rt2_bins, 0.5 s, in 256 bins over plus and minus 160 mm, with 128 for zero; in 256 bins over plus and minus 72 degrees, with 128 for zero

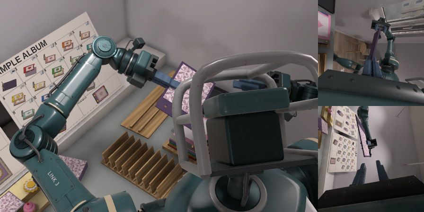R 409 -222 328, 33 91 26, -43 -10 90, 30. L 434 -38 343, -48 -78 -40, -47 -16 87, 2. Base. Camera -287 255 1037, 67 -23 -70, -33 -95 0

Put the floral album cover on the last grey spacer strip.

0 128 128 128 128 128 128 185 129 110 134 122 132 128 255 128 128 128
